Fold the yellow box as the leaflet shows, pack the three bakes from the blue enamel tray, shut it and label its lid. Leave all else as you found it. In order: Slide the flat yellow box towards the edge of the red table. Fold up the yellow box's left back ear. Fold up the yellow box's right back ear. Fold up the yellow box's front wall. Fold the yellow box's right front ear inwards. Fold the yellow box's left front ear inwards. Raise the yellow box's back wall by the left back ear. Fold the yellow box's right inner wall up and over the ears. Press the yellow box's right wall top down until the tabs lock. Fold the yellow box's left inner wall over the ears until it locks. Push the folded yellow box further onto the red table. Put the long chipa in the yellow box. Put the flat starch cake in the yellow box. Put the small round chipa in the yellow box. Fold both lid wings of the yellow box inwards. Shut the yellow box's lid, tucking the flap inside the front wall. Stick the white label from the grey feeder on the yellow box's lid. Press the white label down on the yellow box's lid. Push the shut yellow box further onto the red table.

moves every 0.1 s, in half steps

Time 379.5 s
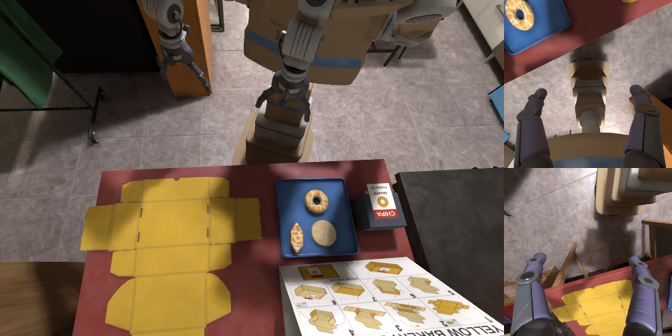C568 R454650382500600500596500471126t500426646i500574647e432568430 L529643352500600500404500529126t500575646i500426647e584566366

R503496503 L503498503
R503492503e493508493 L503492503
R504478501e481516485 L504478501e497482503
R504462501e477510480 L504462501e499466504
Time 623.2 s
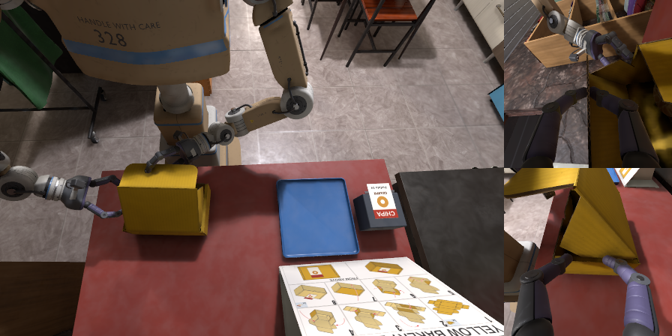C568 R414676292580560500500500400047t500467646i500531646e326604329 L437656308421488439500598481000t500508644i500494644e539637359

Rt500502501 L501498501497500500500t500483491i500525485
L501500496493500499500
L503498480484500499500
Ri500508501 L501500465477500500500
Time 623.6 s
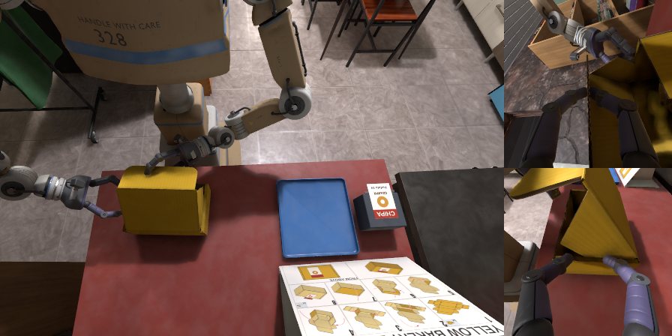C568 R414675292580560500501500400047t500468646i500531647e326604329 L437655305421483441500596473000t500507644i500494644e538637358

R500518503t500501500 L501508459477500500500e466508486
L503514463483500500500t500489495i500518491e467508488
L503510475496498499500t500497499i500504498
L503508486506498500500t500501500i500499500
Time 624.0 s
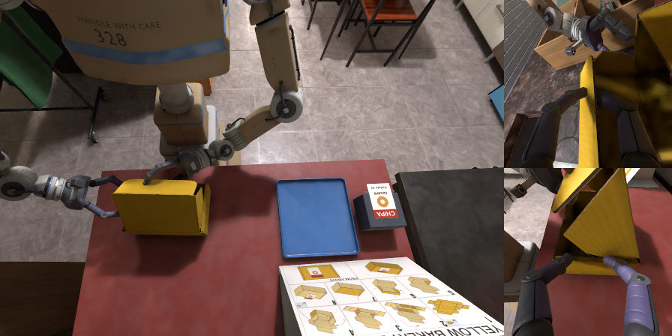C568 R414676292580560501501500400047t500468646i500532646e326604329 L437657298421478443500593464000t500508645i500492645e532638356

Ri500508502 L501506493510498501500t500502499i500498500
Rt500501500 L501506496511500500500t500501499i500501499
Rt500501500 L501506496513500498500t500502500i500500499
Rt500501500 L500504497511500500500t500507501i500495500
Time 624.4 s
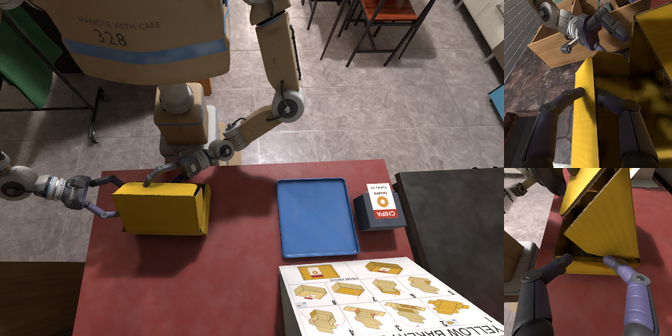C568 R414676292580560500500500400047t500468646i500532647e326604329 L437659297421482441500596471006t500510644i500488645e533638356

Rt500501500 L500506497511500500500t500508501i500493500
Rt500501500 L501506499511500500500t500510501i500490500
Rt500501500 L501506499511500500500t500507501i500491501
Rt500501500 L500506500513500498500t500507501i500491501
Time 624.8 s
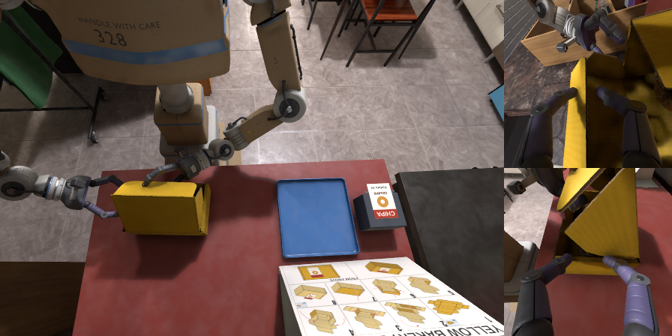C568 R414676292580560500500500400047t500468646i500531647e326604329 L437661297421487440500598479029t500521646i500475646e534637356

Rt500501500 L500506500513498498500t500505501i500494501
Rt500501500i500509502 L500506500511500500500t500506500i500493500
Rt500501500 L499506501513500501500
Rt500500501 L500506503514500500500t500506500i500496500
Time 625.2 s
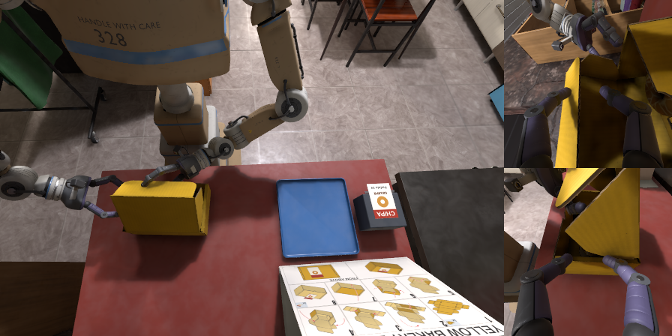C568 R414676292580560500500500400047t500468646i500531647e326605329 L437662297422492439500599488045t500527646i500465647e535637356

L500506503516500498500
L501506504517500500500t500505500i500499500
L500506506525500500500i500501500
Ri500510501 L500504508531500500500t500503500
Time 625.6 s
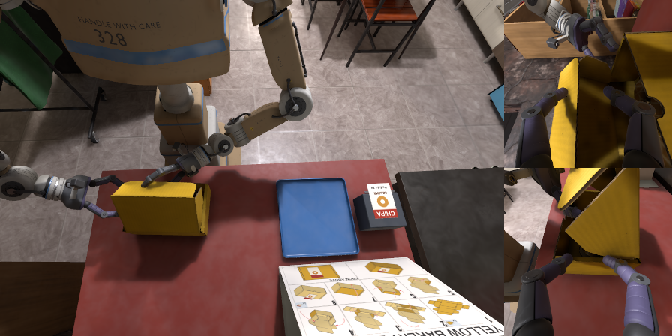C568 R414676292580560500500500400047t500468646i500531647e326604329 L437664298421502438500600503055t500532646i500460647e537635356

L501502510540500500500i500501499e524474484
Rt500500499 L500500511545500500500t500494499i500509499
Rt500499500 L501494510544500498500i500511499
L501492510542502500500
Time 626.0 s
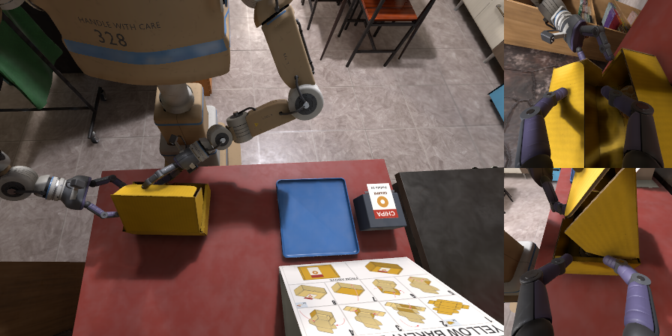C568 R414676292580560500500500400047t500468646i500531646e326605329 L437664300422520441500595532050t500528645i500461646e542630353

Ri500510502 L501490507542502500500t500497499i500512499
Rt500500501 L501490507542500500500t500497499i500513498
L503492506538500498500t500496499i500514498
L501494504530500498500t500506502i500503501
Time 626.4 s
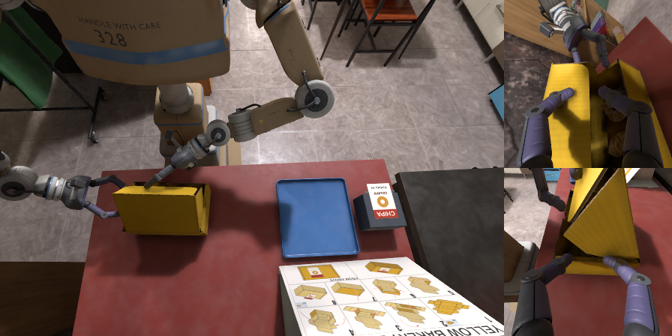C568 R414676292580560500500500400047t500468646i500532646e326605329 L437662302421533448499584555037t500524644i500471645e546623349

L500496503521500498500t500507502i500498502
L500496503514500500500
Li500496502
Li500496502
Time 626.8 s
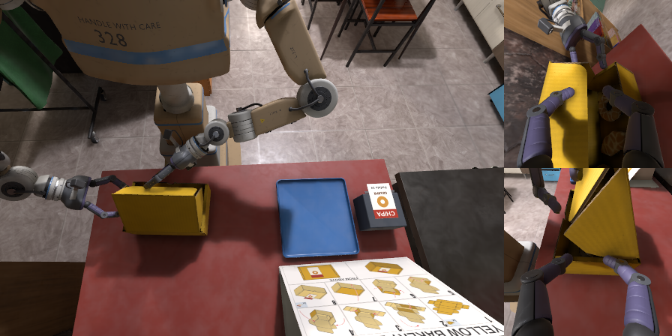C568 R414676292580560500501500400047t500468646i500532646e326605329 L438662302422539452500577563044t500531646i500471646e546620347

Li500496502
Ri500510502 Li500496501
hold
Li500496500
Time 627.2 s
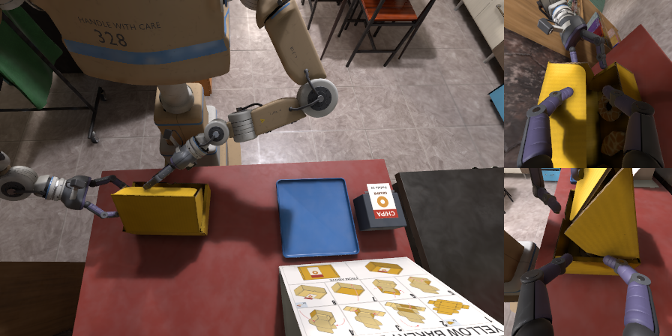C568 R414676292580560500501500400047t500468646i500532646e326605329 L438662302422539452500577563046t500531646i500469647e546620347

Rt500499500 L500498500503500500500t500498499i500503499e499490493
L500496497508500500500t500494499i500510498
L500492494511500500500t500489498i500518496
L501492496511502500500t500484496i500526492
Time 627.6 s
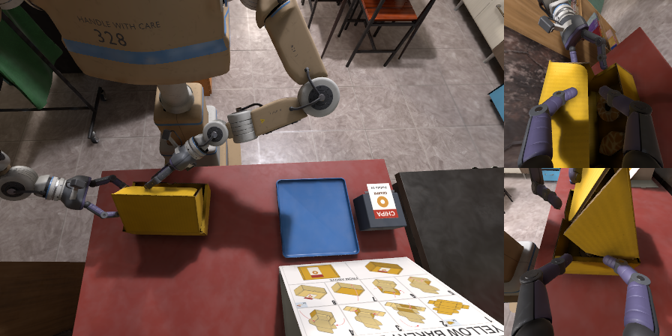C568 R414676292580560500500500400047t500467646i500531646e326604329 L437661302421542454500574567027t500523645i500479645e546618345

L501490496511502500500t500484495i500523492
Rt500500501 L501492499511500500500t500486495i500520493
L500492497511500500500t500494499i500506499
L500492497513500498500t500509505i500482509
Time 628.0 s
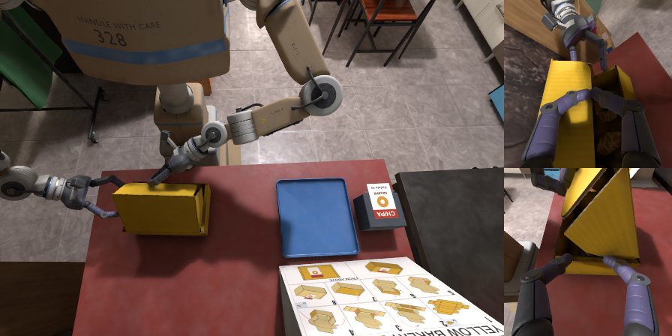C568 R414676292580560500500500400047t500468646i500532647e326604330 L438660301421545458500568573000t500511641i500498639e546614343

L500490497513500498500i500486508
L500488497513500501500t500504503i500493505
L501490496513502501500t500495499i500506499
L500490494511502500500t500486495i500517493
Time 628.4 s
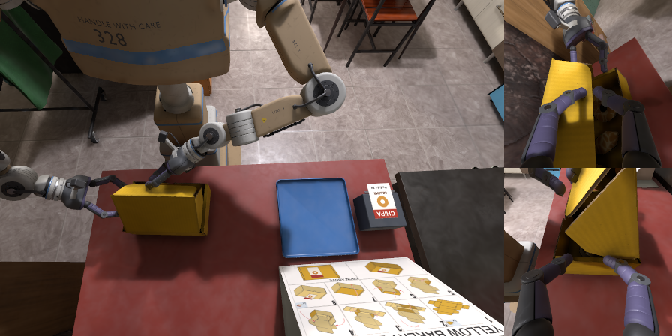C568 R414676292580560500500500400047t500468646i500532647e326604329 L438658300421549463500561579006t500514645i500492644e546611341

Ri500511502 L500492497510500499500t500487495i500517493
L500492497506500500500t500485493i500520489
L501492499499500501500t500490496i500513494
L501492499486500500500t500506503i500490505
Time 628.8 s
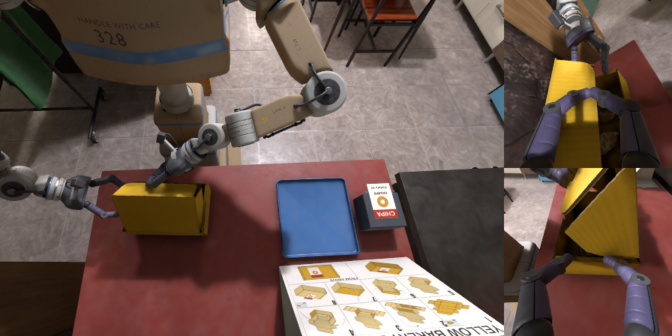C568 R414676292580560500500500400047t500468646i500532647e326604329 L438657300421549463500560580000t500510643i500498642e546609340

L500494500472500500500i500492504
L499498501459500502500t500499500i500501500
L500498500451500502500t500492497i500508497e503542528
Rt500499501 L501498501448500502500t500490496i500511495
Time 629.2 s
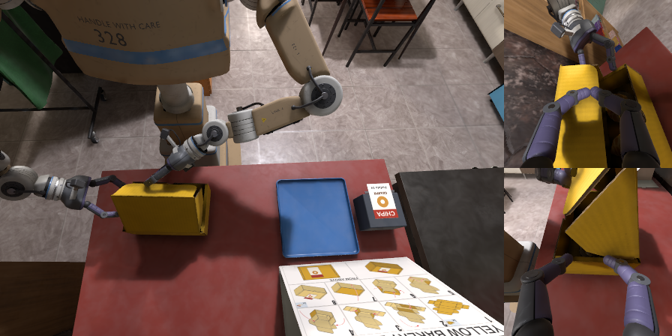C568 R414676292580560500500500400047t500468646i500532647e326604330 L437656300421539453501578563000t500511644i500497643e547615344

L503498500449500500500t500502502i500491503
L504498499452498500500
L503498497460498500500t500505502i500489503
L501498499472498500500t500505501
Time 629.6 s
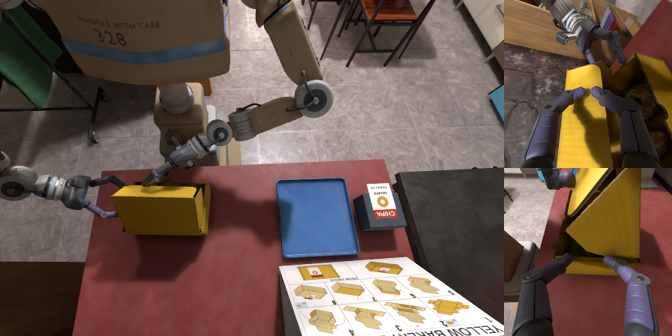C568 R414675292580560500500500400048t500468646i500532647e326604329 L438655299421520443501595532008t500513646i500488646e546624350

Rt500498500 L501496499483498500500t500507501i500494501
Ri500510501 L500494497t500507501
L500492497501500501500t500509500i500494500
L500490497506500500500t500509500
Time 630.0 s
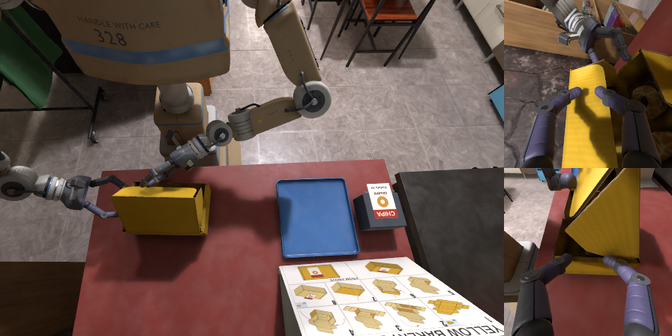C568 R414676292580560500500500400048t500467646i500532647e326604329 L438654298421518442500596529021t500520646i500482646e545625351

L500492497506500500500t500510500i500494500
L501494499506500500500t500509500
L501494499506500500500t500510500i500494500
L500492497506500500500t500508501
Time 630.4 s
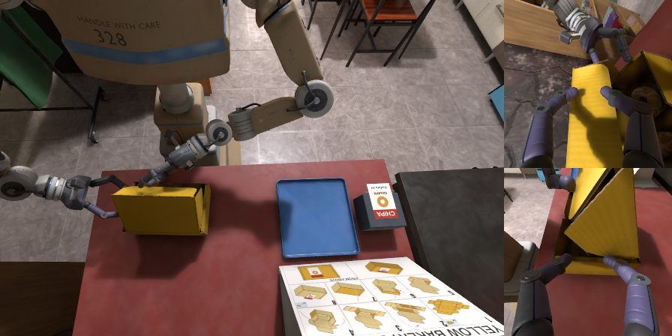C568 R414676292580560500500500400048t500467646i500532646e326604329 L437653298421520442500594533035t500529645i500476647e546624350

Rt500499501 L501492496507500501500t500509501i500494500
L500494494511500500500
L500496494517500500500t500509500i500494500
L500498492523500500500
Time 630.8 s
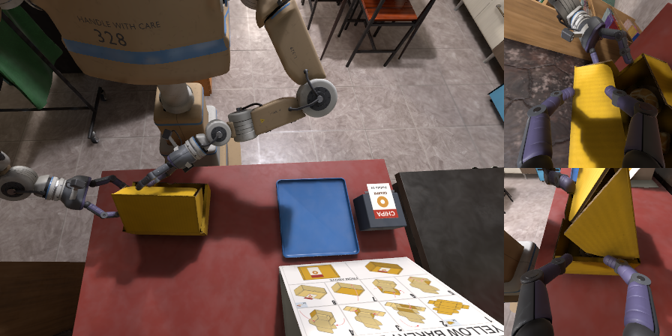C568 R414676292580560500500500400048t500468646i500532646e326604329 L437652297421526445500590543049t500536646i500471647e546621348

L500500492528500500500t500508500i500494500e501464473
L501500490530500498500
L501500490531500500500t500507500i500494500
L501500490531500500500t500504501
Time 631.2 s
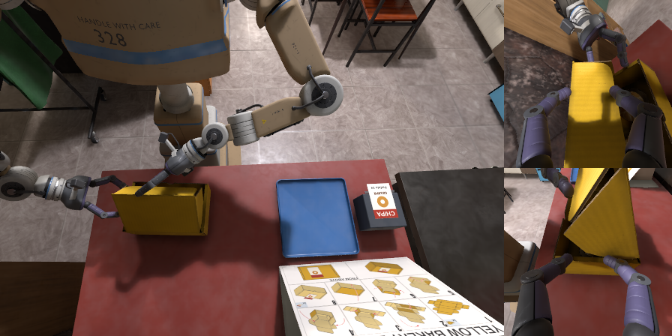C568 R414676292580560500501500400048t500468646i500532646e326604329 L438653295421536450500581559059t500542646i500466647e547614343

L500504494527500498500t500498501i500499500
Ri500509502 L500514503518502498500t500495500
L500522511510502499500t500493500
L500528517506500500500t500492499i500514498
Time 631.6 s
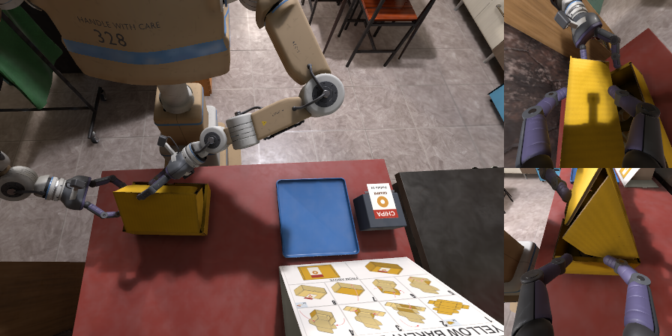C568 R414676292580560500501500400048t500468646i500532647e326604329 L438657295421543457501571570059t500539646i500463647e546611341

L500530517500500500500t500485497i500527493
L502528516492500500500t500480495i500535489
L500530517484500499500t500479495i500532490
L502530516483500500500t500476494i500533490
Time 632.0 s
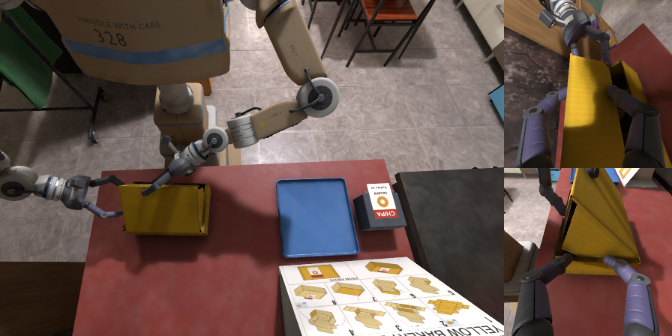C568 R414676292580560500500500400048t500468646i500532647e326604329 L437662299421540454501576565056t500539646i500466646e546617344

L502528516487500502500
L502528513492498500500
L503526511494498500500
L503516506
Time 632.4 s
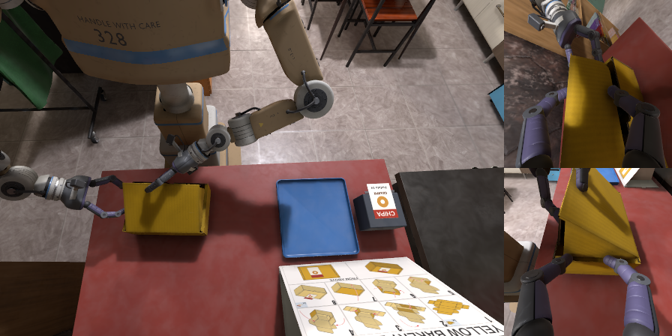C568 R414676292580560500500500400048t500468646i500532647e326604329 L437667301421537452501580560057t500539646i500465646e545622348

hold
hold
L500498500500500500500
Ri500509501
hold
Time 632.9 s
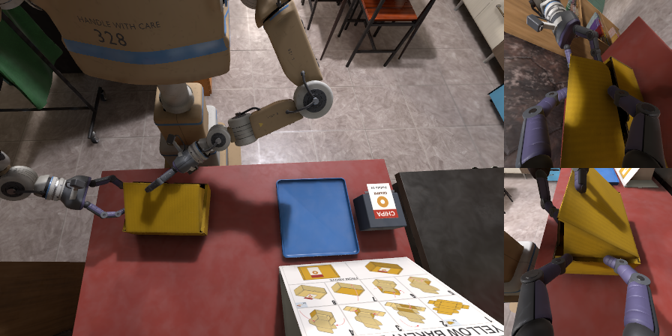C568 R414676292580560500500500400048t500468646i500532647e326604329 L437667301421536451501581559057t500539646i500465646e545623348

Rt500499500
L501498501500500500500
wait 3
L501498501500500500500
hold
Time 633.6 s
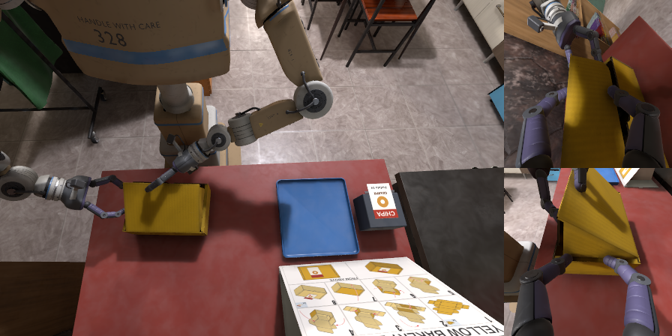C568 R414676292580560500500500400048t500467646i500532646e326604329 L437667301421536451501581558057t500539646i500465646e545623349

hold
Ri500509502
hold
L500500500506500500500
Rt500499501 L501504499511498500500
L501506496514498500500
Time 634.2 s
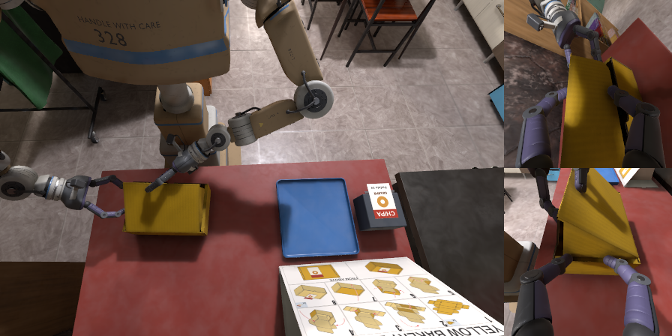C568 R414676292580560500500500400048t500468646i500532647e326604329 L437667302421537452501580560057t500539646i500465646e545623348

Rt500499501 L503506494513498501500
L501504493513498501500t500481496i500527494
L501504493513498498500t500486498i500521497
Ri500508501 L501506490518498498500t500493499i500510499
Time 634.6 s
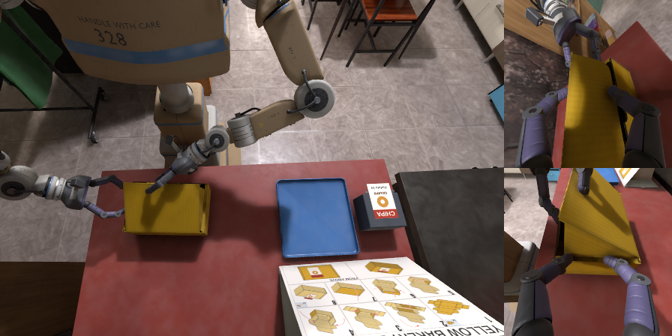C568 R414676292580560500500500400048t500468646i500533647e326604329 L438668301421541455501575567045t500533645i500472645e545621347

L503506489525498500500t500499500i500501500
Ri500507501 L501504487533498501500t500507501i500491501
L500504489537500500500
L500504492537500500500
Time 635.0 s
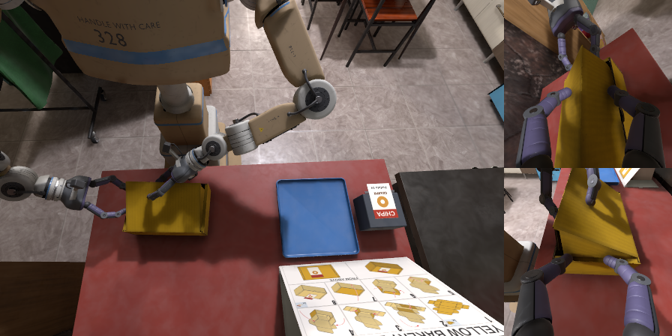C568 R414676292580560500501500400048t500468646i500532647e326604329 L438669299421551465500557582056t500539646i500466646e544617343

L500502492531500500500
L501502493523500500500
L501502496517500500500
Ri500507502 L500500497511500500500e493486487
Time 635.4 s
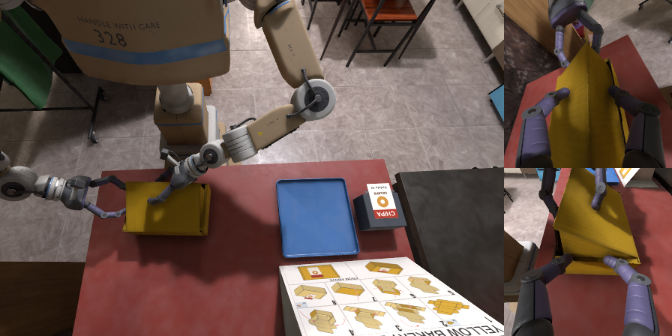C568 R414676292580560500501500400048t500468646i500532647e326604329 L438670298421555473500543590060t500541646i500464646e542614340

hold
Ri500506501
Lt500494500i500507500
Lt500491499i500512499
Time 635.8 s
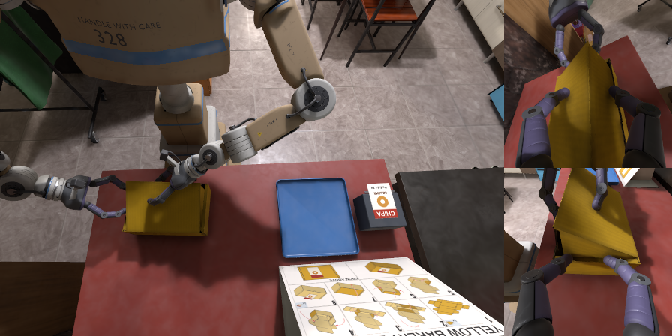C568 R414676292580560500500500400048t500468646i500532647e326604329 L438670298421556474500542591059t500540646i500464646e541613339

Lt500489499i500514498
Lt500493499i500511499
Lt500497499i500506499
Lt500500499i500503500
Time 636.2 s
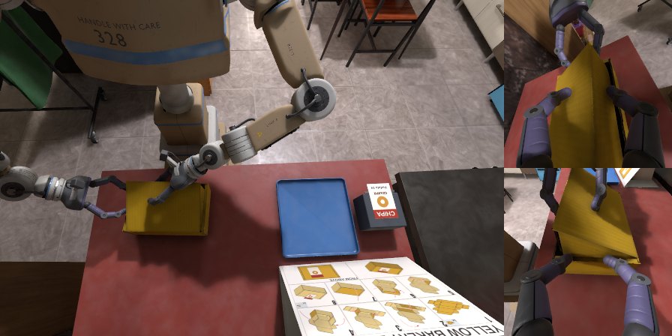C568 R414676292580560500501500400048t500468646i500532647e326604329 L438670297421556474500542591053t500537646i500467646e541613339

L500500506503500500500t500501500i500501500
L500500508508500500500
Ri500505501 L500500514517500500500i500501500
L499500518524500498500t500500501i500501500
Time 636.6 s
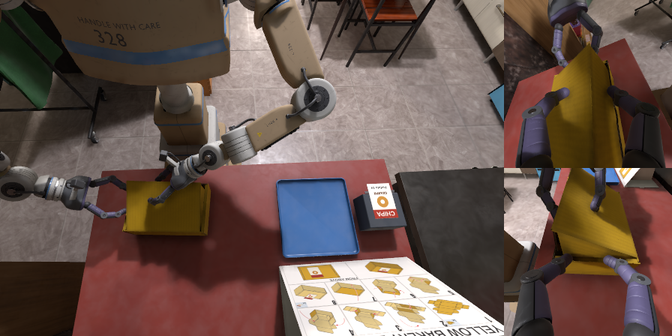C568 R414676292580560500501500400048t500468646i500532647e326604329 L438670299421557477499537593058t500538646i500463646e541612338

L499504524533500498500t500501500i500502500
L499506527541502501500t500499500i500501500
L500508525544502501500t500499500i500503500
L499504516528500500500i500505500
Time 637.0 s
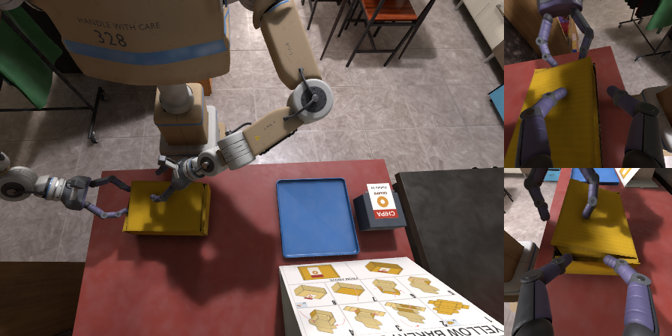C568 R414676292580560500501500400048t500467646i500532647e326604329 L437672304421561494499508600062t500538646i500459647e538611336

hold
Rt500500501 Li500507500
R501498501500500500500 L501498501500500500500
Li500508500
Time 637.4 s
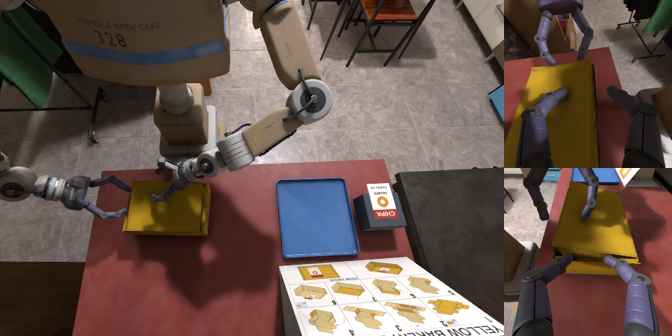C568 R414675291580560501501500400050t500467647i500535647e326604329 L437672304421561495499506600060t500538646i500461647e538611336

Ri500504501
Rt500500499i500499500 Li500507499
hold
Ri500498500
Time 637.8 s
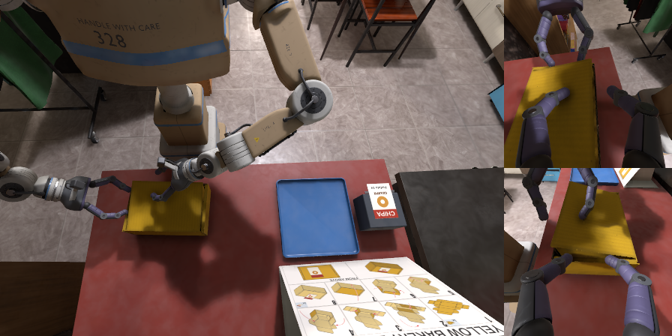C568 R414675291580560500501500400051t500467646i500535647e326604330 L437671304421561495499507600057t500538646i500464646e538611336

R501506507500500503500i500497500 L501504510511502500500
R500516511500500506500 L500508517523502500500
R499518510i500496499 L499510516528502500500i500504500
R499520510i500495499 L500512511528500500500i500503500
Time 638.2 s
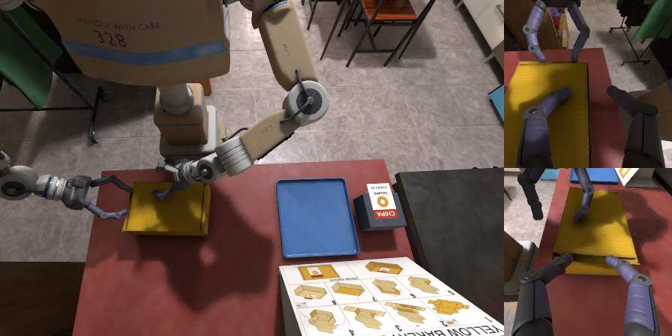C568 R415676292580560500500499400051t500468646i500536647e326604330 L437673306421561504500494600056t500538646i500465646e536611335

Ri500494499 L500510506523500500500i500502500
R497518509i500493500 L501508504516500498500i500501500
Rt500499501i500492499 L500504503508500500500i500500501
Ri500491499 L500500503i500499501
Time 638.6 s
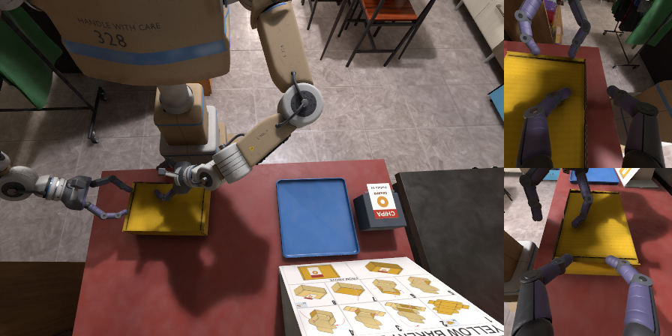C568 R415676292580560500501499400051t500468645i500536647e326604330 L437675307421560511500481598055t500538646i500466646e533612334

hold
Ri500491499 Li500498500
Ri500492500 Li500498500
Rt500498502 Li500497500
hold
R497504506t500498501 L504484501i500496500
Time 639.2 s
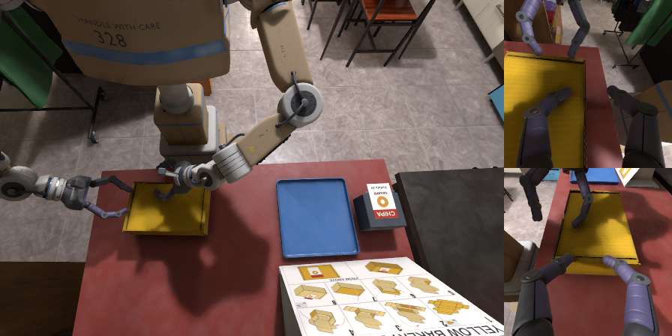C568 R415676292580560500501500400045t500469646i500530647e326604330 L437675307421560511500481598056t500538646i500465646e533612334

R496484504t500500501i500494500 L509466503
R489466506t500504499i500493499 L527452504i500498500
R480450509t500510498i500491498 L548448508
R476452513t500503499i500502500 L557450511i500501500
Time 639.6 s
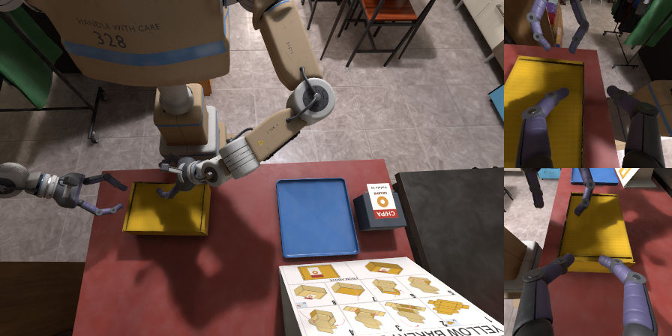C568 R412670292579562500500500400034t500473646i500523646e322601331 L443667307421561511499481598059t500538646i500462647e540608335

R479460513t500501500i500504501 L554456508e543464511
R483470509t500498501i500505501 L540468505e528474508
R489480506 L527478504e516484504
R494488503 L513488504
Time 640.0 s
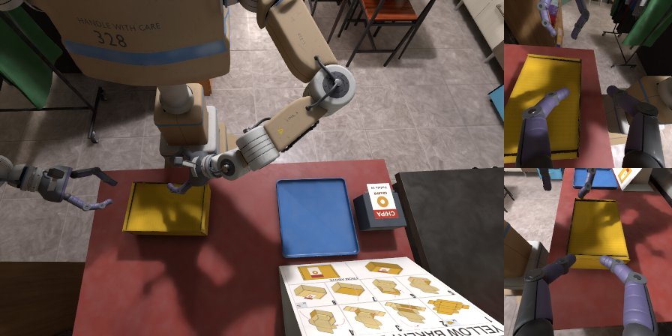C568 R408664294579562500500500400036t500473646i500526646e318597334 L452660308421560511499481598058t500538646i500463647e547602338

L506494503
hold
hold
hold
B501504500
